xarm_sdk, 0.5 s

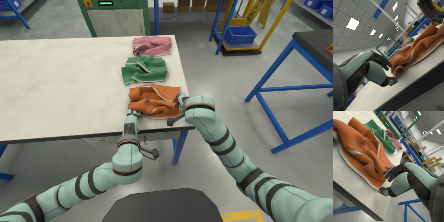R 470 -106 842, 11 0 -99, 99 2 11, 29, tips 13 19 105, 18 60 105, 3 60 105. L 441 79 841, 62 4 -79, -78 -5 -62, 31, tips 13 -18 104, 18 -61 105, 3 -61 105. Base. Head -6 46. Camera 163 -8 1308, 55 -7 -83, -10 -99 2
right.set_servo_cartesian([469.9, -105.9, 842.2, 173.5, 0.2, 91.1])
right.set_gripper_position(303)
right.move_thumb(12.9, 18.8, 104.5)
right.move_index(17.7, 60.1, 105.2)
right.move_middle(3.3, 60.1, 104.9)
left.set_servo_cartesian([440.5, 79.1, 841.4, -141.8, 0.1, -86.0])
left.set_gripper_position(326)
left.move_thumb(12.9, -17.8, 104.4)
left.move_index(17.8, -61.5, 105.4)
left.move_middle(3.3, -61.2, 104.9)
base.move(0.0, 0.0, 0.0)
head.move(-5.7, 45.9)

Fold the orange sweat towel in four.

right.set_servo_cartesian([471.2, -102.2, 836.9, 173.1, 0.0, 89.9])
right.set_gripper_position(305)
right.move_thumb(13.1, 18.7, 104.0)
right.move_index(17.7, 60.2, 104.9)
right.move_middle(3.3, 60.3, 105.0)
left.set_servo_cartesian([439.4, 76.6, 836.2, -140.3, 0.1, -85.1])
left.set_gripper_position(330)
left.move_thumb(13.0, -17.5, 104.4)
left.move_index(17.8, -61.6, 105.4)
left.move_middle(3.3, -61.3, 105.0)
base.move(-0.2, -0.1, 0.0)
